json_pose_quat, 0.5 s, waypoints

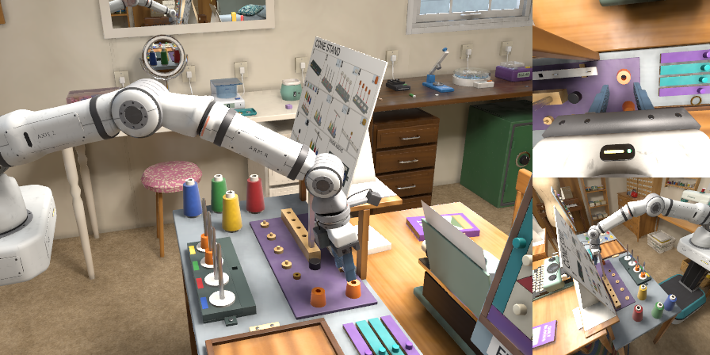R 770 -322 74, 22 -1 -98, -5 -100 0, 44. Camera 355 -1150 671, 27 88 -39, 95 -30 -3
{"arm": {"position": [0.770, -0.322, 0.074], "rotation": [0.000, 0.994, -0.024, 0.110], "gripper": 0.044}}

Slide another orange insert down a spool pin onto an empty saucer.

{"arm": {"position": [0.785, -0.328, 0.062], "rotation": [0.004, 0.990, -0.023, 0.140]}}
